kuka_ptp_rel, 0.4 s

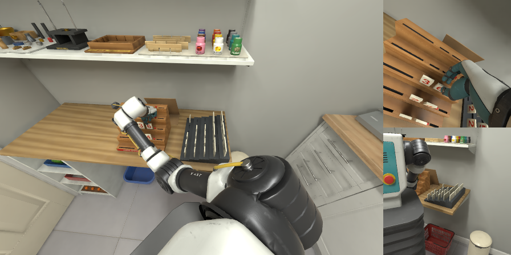R joints 39 -6 78 -33 -86 49, 614 -260 180, 12 3 -99, 62 -78 5, 14, tips 15 33 125, 24 62 126, 7 62 126, -10 41 65, -21 39 59. Torso joints 441. Base. Head -45 46. Camera 50 -60 686, 49 -49 -72, -70 -71 0

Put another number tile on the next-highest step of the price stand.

PTP_REL {A1 -1.17, A2 3.29, A3 3.71, A4 -3.55, A5 -6.53, A6 9.03}
GRIP(18.3)
SET_ring({ring_x 0.0, ring_y 0.0, ring_z 1.4})
